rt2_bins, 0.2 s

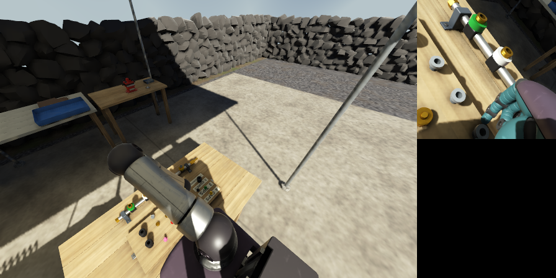R 432 -11 22, 0 0 -100, 89 45 0, 11, tips 15 28 124, 16 65 125, 6 44 74, -10 40 66, -21 39 59. Base. Camera 0 94 886, 51 -53 -68, -72 -69 0

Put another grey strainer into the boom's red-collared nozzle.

0 128 128 128 128 128 128 237 128 129 128 128 127 128 128 128 128 128 128 128 128 128 128 128 128 128
